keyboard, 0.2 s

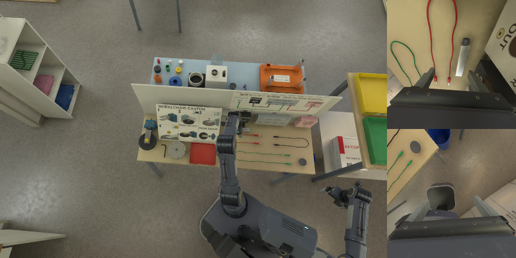R 721 1287 93, 0 100 1, 75 1 -66, 110. L 309 1490 562, 34 94 -3, 8 1 100, 82. Base. Camera 1570, -1 93 36, 100 1 0

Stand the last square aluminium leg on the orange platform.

L> f23 w5
